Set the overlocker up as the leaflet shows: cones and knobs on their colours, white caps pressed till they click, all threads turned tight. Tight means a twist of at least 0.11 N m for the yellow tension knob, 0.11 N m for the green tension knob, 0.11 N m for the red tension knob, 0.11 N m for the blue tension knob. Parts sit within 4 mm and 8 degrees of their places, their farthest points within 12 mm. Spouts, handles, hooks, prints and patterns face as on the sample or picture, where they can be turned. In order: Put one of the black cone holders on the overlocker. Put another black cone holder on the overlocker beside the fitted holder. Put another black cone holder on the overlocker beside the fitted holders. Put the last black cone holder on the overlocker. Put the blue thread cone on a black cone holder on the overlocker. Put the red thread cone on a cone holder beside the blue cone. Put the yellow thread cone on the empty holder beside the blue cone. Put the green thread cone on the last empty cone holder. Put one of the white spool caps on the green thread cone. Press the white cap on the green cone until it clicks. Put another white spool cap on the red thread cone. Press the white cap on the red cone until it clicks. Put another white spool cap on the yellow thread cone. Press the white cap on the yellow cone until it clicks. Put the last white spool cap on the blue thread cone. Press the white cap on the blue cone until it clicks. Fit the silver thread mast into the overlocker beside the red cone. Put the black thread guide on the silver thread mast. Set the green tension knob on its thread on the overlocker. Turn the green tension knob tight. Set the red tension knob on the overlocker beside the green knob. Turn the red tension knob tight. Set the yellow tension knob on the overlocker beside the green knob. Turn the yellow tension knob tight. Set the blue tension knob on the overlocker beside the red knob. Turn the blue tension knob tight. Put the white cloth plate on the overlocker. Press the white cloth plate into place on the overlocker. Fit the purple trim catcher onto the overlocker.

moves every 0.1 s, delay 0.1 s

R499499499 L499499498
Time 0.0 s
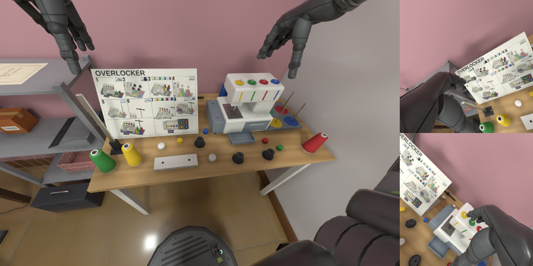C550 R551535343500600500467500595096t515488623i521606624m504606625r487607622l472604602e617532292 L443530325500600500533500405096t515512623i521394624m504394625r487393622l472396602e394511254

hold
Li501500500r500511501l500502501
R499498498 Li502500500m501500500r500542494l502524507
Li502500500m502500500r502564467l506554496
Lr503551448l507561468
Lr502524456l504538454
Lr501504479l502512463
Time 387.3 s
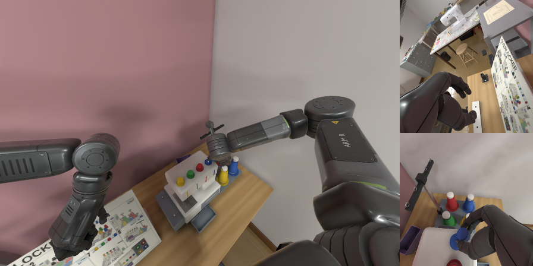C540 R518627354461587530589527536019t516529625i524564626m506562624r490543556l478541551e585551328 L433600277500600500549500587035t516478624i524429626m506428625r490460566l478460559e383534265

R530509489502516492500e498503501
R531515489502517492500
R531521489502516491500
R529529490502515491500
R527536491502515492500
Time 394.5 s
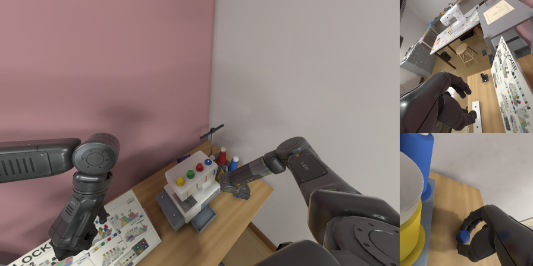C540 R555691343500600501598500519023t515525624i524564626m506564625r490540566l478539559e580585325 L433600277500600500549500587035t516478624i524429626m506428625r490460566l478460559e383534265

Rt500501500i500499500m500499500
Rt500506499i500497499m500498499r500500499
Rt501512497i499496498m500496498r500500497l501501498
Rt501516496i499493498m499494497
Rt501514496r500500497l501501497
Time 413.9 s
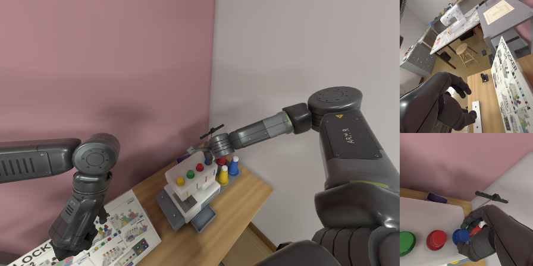C540 R510628356500600500490500599025t515526624i524566626m506566625r490541566l479540559e584545328 L433600277500600500549500587035t516478624i524429626m506428625r490460566l478460559e383534265

R499499499500548500500t504533487i497484494m500487493
R500499499500552500500t505534486i497484494m499486493r500500497
R500498499500553499500r500500497l501501498
R500498499500554499500t506532486l501501498e464510507
R501499499500553500500t506530488m500487495r500500497l501501498e467500504
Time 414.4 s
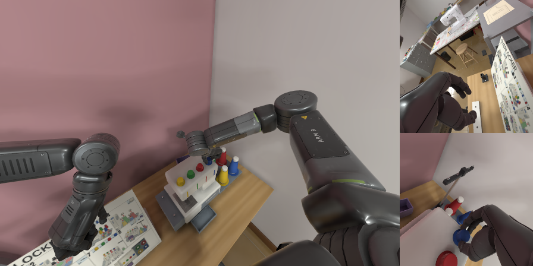C540 R510629356500600500571500571018t513529624i523563625m505563624r490541562l479540556e565551335 L433600277500600500549500587035t516478624i524429626m506428625r490460566l478460559e383534265

R501498499500553500500t506528489i498485495m501488495l500500498e470493502
R501498499500552500500t505527490i498486495r500501497l500500498e476495501
R501499499500553500500t505526490m501489495l500500498e483499500
R501498500500552500500t504524492i498487496m500490496r500501498l500501498
R501498500500553500500t504523492i498488496r500501498
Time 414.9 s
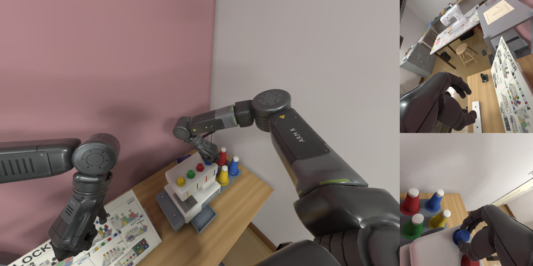C540 R510629356500600500598500479019t514529624i524563625m506563625r490541558l479541552e551550336 L433600277500600500549500587035t516478624i524429626m506428625r490460566l478460559e383534265

R501499499500553501500t504522492
R501499499500553501500t504521493i498489496m499491496r500501499
R502498499500554500500e520506499
R501498499500553500500i498488496
R501499499501553500500t505523492m500490496
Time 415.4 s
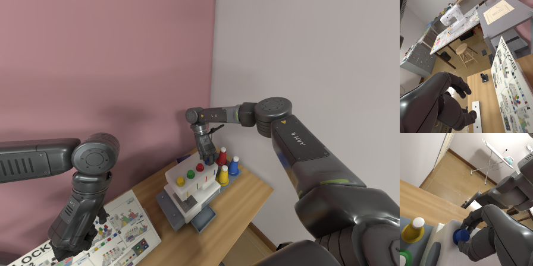C540 R510629356500600500535500406019t514529624i524563625m506563625r490542556l478542551e556556336 L433600277500600500549500587035t516478624i524429626m506428625r490460566l478460559e383534265

R501498498501552500500
R501498498500553500500
R501499499500553501500
R501498498501554501500
R501498498501552500500
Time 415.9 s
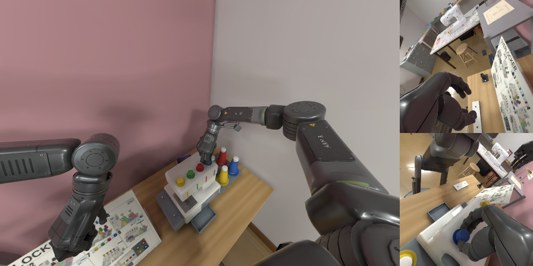C540 R510629356500600500440500420019t515529624i524564625m506563625r490543556l478542551e577557331 L433600277500600500549500587035t516478624i524429626m506428625r490460566l478460559e383534265

R501498498500552500500
R500498498501547500500
R500498498501539500500
R500498498501524501500
hold
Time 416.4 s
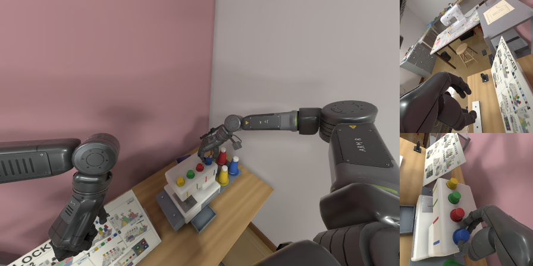C540 R510629356501600499400501497019t515529624i524564625m506563625r490543556l478542551e595551323 L433600277500600500549500587035t516478624i524429626m506428625r490460566l478460559e383534265

R500498498501501500500
hold
Rt503519494i498489497m500492496
R500496498500498500500t501508498i499495499m500496499
R500494498500496500500t500499500i500501500m500501500
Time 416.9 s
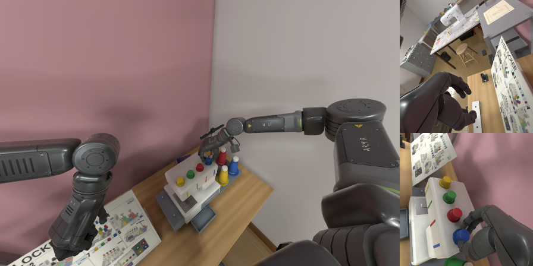C540 R510629356500600500400500505019t515529624i524564625m506563625r490543556l478542551e596550322 L433600277500600500549500587035t516478624i524429626m506428625r490460566l478460559e383534265

R499495498500486500500t500499500
R499496498500474500500t500498500i500501500m500501500
R500499499500463499500t500498500i500502500m500502500
R500500499500455499500t500496500i500504500m500505500
R499499499500450500500t500494500i500506499m500508499r500498503l501498503
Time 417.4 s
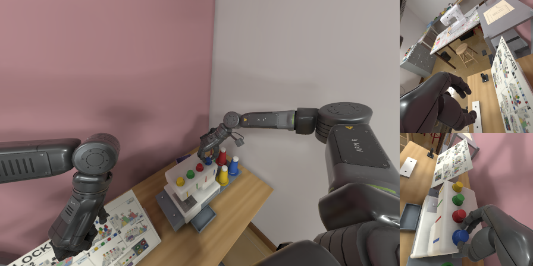C540 R510627356500600500405500469024t515527624i525566626m506566625r490543556l478542551e591554325 L433600277500600500549500587035t516478624i524429626m506428625r490460566l478460559e382534265

R499499499500449501500i499505500r500498506l501498506
R500499498500450500500m501503500r500499504l500499504
R500499498501450499500r500500502l500499502e454499514
R500499499501449499500r500500502l500500502
R500499499501450499500
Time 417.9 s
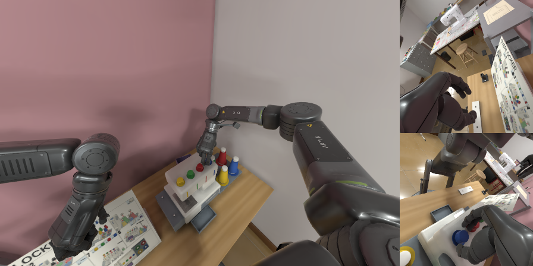C540 R510627356499600500469500405036t515521624i524572625m506573625r490541561l478540556e570557333 L433600277500600500549500587035t516478624i524429626m506428625r490460566l478460559e383534265

R501499499500449499500r500500502
R501499499500449499500r500500502l500500502
R501499499501450500500r500500502
R501499499501450500500r500500502
R500499500501455499500r500500502l501500501e488488500
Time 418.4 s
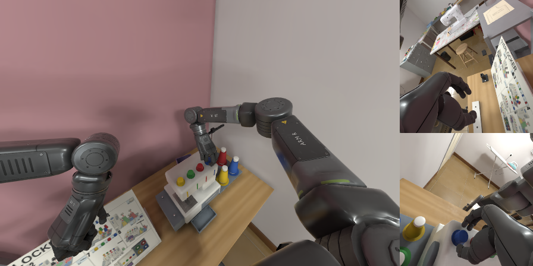C540 R510627355499600499559500419037t515521624i524572625m507573625r490541564l478539559e554555336 L433600277500600500549500587035t516478624i524429626m506428625r490460566l478460559e383534265

R500499499500463499500
R500499499500477500500
hold
hold
hold
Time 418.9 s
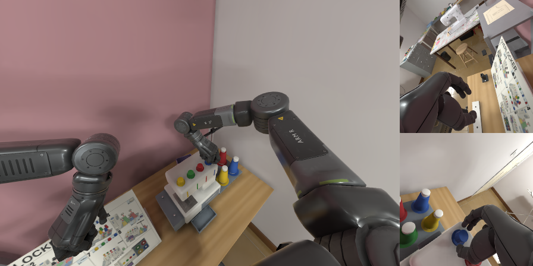C540 R510628356500600500593500462037t515521624i524572625m507573625r490541566l479539560e551552336 L433600277500600500549500587035t516478624i524429626m506428625r490460566l478460559e383534265

hold
R501501499t500503501i500495500m500496500
R501502499t500509501i500490500m500490500
R501502499500502500500t500505500i500495500m500495500
R500501499500506500500t501510498i499495499m499495499r500500499l500500499
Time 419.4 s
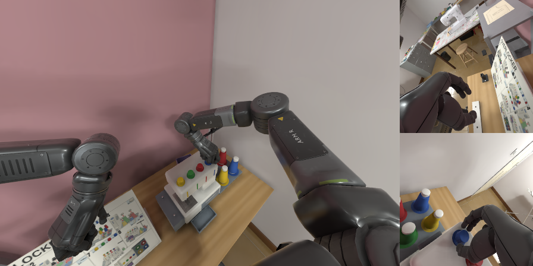C540 R510628356500600500592500461026t515526625i524566626m507567625r490541566l479539560e551552336 L433600277500600500549500587035t516478624i524429626m506428625r490460566l478460559e383534265

R500500499500517500500t502522493i499490497m499491497r500500497l500500497
R501499499500529500500t504533486i498483494m499485493
R502499499500540500500t504533486i498482493m500485493r500500497
R501499499500548500500t505533486i497482493m500485493r500500497l501501498
R501499498500551500500m499484493l501501498
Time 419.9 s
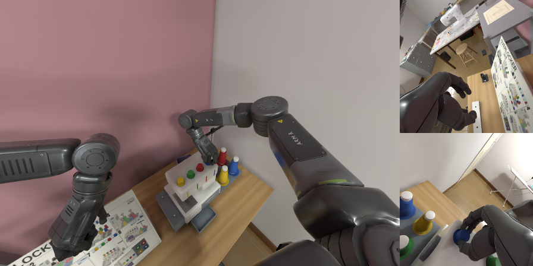C540 R510629356500600500562500421019t513530623i525563625m506564624r490541563l479539557e554557336 L433600277500600500549500587035t516478624i524429626m506428625r490460566l478460559e383534265

R501499498501552500500i497484494m499485493r500500497l501501498e526504498
R501499498500551500500t506531487i497485495m499486494l500500498
R501499498500551501500t506529489m500487495r499500497l500500498
R500499498500551501500t507527490i497487496m500488495l500500498
R500499498500551500500t507526491r500501498l500500498
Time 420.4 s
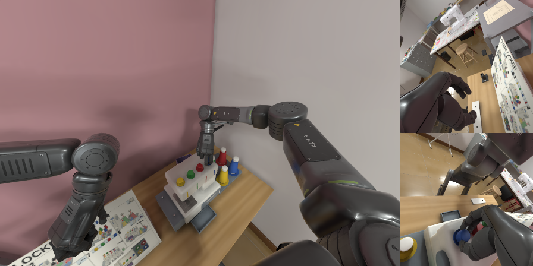C540 R510629356500600500470500405019t513530624i524563625m506564624r490540559l479540553e572558333 L433600277500600500549500587035t516478624i524429626m506428625r490460566l478460559e383534265

R500499499500552500500t506524491i497488496m499489496r500501498l500501498e544495485
R501499499501552500500t506523492
R501499498501551500500t505522492m499490496r500501499l500501499
R500499499501550500500
R500499499501544501500t505523492m500489496r500502499e522482486
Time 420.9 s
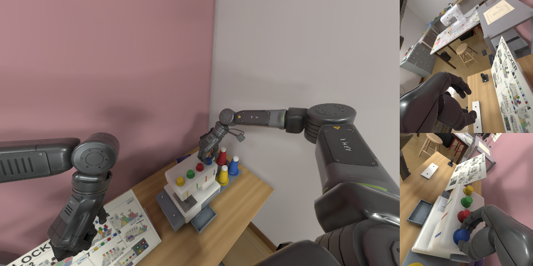C540 R510628356501600500408501462019t514530624i523564625m505564625r490541556l478541551e590555326 L433600277500600500549500587035t516478624i524429626m506428625r490460566l478460559e383534265

R500499499501535501500t504524491i498486495m500489495
R500499499500520500500
R499499499500507500500
Rt503525491i498485495m500489495
Rt503526490
